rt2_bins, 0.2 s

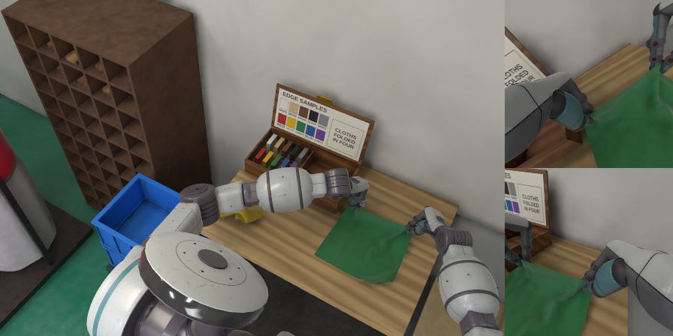R 864 -275 72, 2 43 -90, 99 11 7, 0, tips 20 49 154, 31 61 154, 7 61 154. L 859 -68 62, -1 -8 -100, -99 10 0, 0, tips 17 -49 153, 31 -58 153, 4 -62 155. Base. Camera -220 -305 1524, 54 34 -77, 52 -85 -1

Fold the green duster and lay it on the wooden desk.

0 133 127 128 128 128 128 255 128 128 128 128 128 128 128 128 128 132 127 128 128 128 128 255 128 128 128 128 128 128 128 128 128 128 128 128
